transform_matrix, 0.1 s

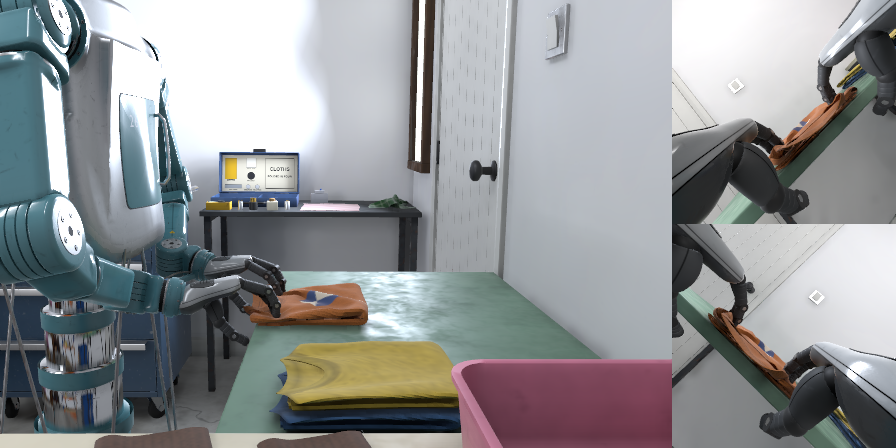R 338 -77 776, 66 11 -74, 73 12 67, 56, tips 15 13 124, 21 83 125, 5 85 125. L 337 70 776, 65 -17 -74, -72 19 -67, 59, tips 15 -11 124, 21 -84 125, 4 -86 125. Base. Camera 443 -1030 1097, 3 99 -15, 100 -3 1
right matrix: -0.163 0.730 0.664 0.338 0.987 0.120 0.110 -0.077 0.001 0.673 -0.739 0.776; gripper: 0.056; thumb: 0.015 0.013 0.124; index: 0.021 0.083 0.125; middle: 0.005 0.085 0.125
left matrix: -0.254 -0.718 0.648 0.337 -0.967 0.191 -0.167 0.070 -0.004 -0.669 -0.743 0.776; gripper: 0.059; thumb: 0.015 -0.011 0.124; index: 0.021 -0.084 0.125; middle: 0.004 -0.086 0.125
base: 0.000 0.000 0.000

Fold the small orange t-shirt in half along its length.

right matrix: -0.163 0.699 0.696 0.337 0.987 0.115 0.116 -0.077 0.001 0.705 -0.709 0.776; gripper: 0.048; thumb: 0.015 0.020 0.124; index: 0.021 0.077 0.125; middle: 0.005 0.081 0.125
left matrix: -0.254 -0.688 0.680 0.335 -0.967 0.184 -0.174 0.069 -0.005 -0.702 -0.712 0.776; gripper: 0.048; thumb: 0.015 -0.019 0.124; index: 0.021 -0.078 0.125; middle: 0.004 -0.082 0.125
